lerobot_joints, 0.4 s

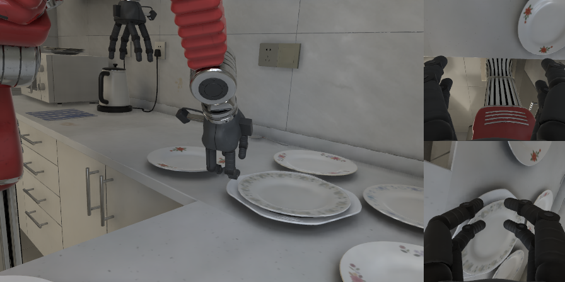R joints 5 133 -31 135 0 1 109, 424 -381 913, 56 28 -78, 71 31 63, 28, tips 19 -23 147, 18 21 146, -18 22 146, -18 -22 146. L joints 128 25 -93 94 -60 98 -19, 467 67 1111, 0 0 -100, 0 -100 0, 126, tips 18 74 147, 18 -74 147, -18 -74 147, -18 74 147. Torso joints 347. Camera -79 -808 1120, 70 67 -24, 70 -71 5
{"right_j1.pos": 5.1, "right_j2.pos": 133.3, "right_j3.pos": -31.5, "right_j4.pos": 135.4, "right_j5.pos": 0.2, "right_j6.pos": 1.2, "right_j7.pos": 108.6, "right_grip.pos": 22, "right_thumb_x.pos": 18.5, "right_thumb_y.pos": -22.6, "right_thumb_z.pos": 147.0, "right_index_x.pos": 18.4, "right_index_y.pos": 21.4, "right_index_z.pos": 146.3, "right_middle_x.pos": -18.4, "right_middle_y.pos": 21.6, "right_middle_z.pos": 146.2, "right_ring_x.pos": -18.4, "right_ring_y.pos": -22.0, "right_ring_z.pos": 146.4, "left_j1.pos": 128.4, "left_j2.pos": 24.6, "left_j3.pos": -93.0, "left_j4.pos": 94.1, "left_j5.pos": -60.4, "left_j6.pos": 98.0, "left_j7.pos": -19.1, "left_grip.pos": 100, "left_thumb_x.pos": 18.4, "left_thumb_y.pos": 74.0, "left_thumb_z.pos": 146.6, "left_index_x.pos": 18.4, "left_index_y.pos": -74.0, "left_index_z.pos": 146.6, "left_middle_x.pos": -18.4, "left_middle_y.pos": -74.0, "left_middle_z.pos": 146.6, "left_ring_x.pos": -18.4, "left_ring_y.pos": 74.1, "left_ring_z.pos": 146.5, "t1.pos": 346.8}

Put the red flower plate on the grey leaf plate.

{"right_j1.pos": -3.8, "right_j2.pos": 127.1, "right_j3.pos": -18.6, "right_j4.pos": 132.2, "right_j5.pos": -4.4, "right_j6.pos": 6.9, "right_j7.pos": 102.2, "right_grip.pos": 23, "right_thumb_x.pos": 18.5, "right_thumb_y.pos": -22.8, "right_thumb_z.pos": 147.0, "right_index_x.pos": 18.4, "right_index_y.pos": 22.1, "right_index_z.pos": 146.4, "right_middle_x.pos": -18.4, "right_middle_y.pos": 22.2, "right_middle_z.pos": 146.3, "right_ring_x.pos": -18.4, "right_ring_y.pos": -23.0, "right_ring_z.pos": 147.0, "left_j1.pos": 128.4, "left_j2.pos": 24.6, "left_j3.pos": -93.0, "left_j4.pos": 94.0, "left_j5.pos": -60.4, "left_j6.pos": 98.0, "left_j7.pos": -19.1, "left_grip.pos": 100, "left_thumb_x.pos": 18.4, "left_thumb_y.pos": 74.0, "left_thumb_z.pos": 146.6, "left_index_x.pos": 18.4, "left_index_y.pos": -74.0, "left_index_z.pos": 146.6, "left_middle_x.pos": -18.4, "left_middle_y.pos": -74.0, "left_middle_z.pos": 146.6, "left_ring_x.pos": -18.4, "left_ring_y.pos": 74.1, "left_ring_z.pos": 146.5, "t1.pos": 346.7}
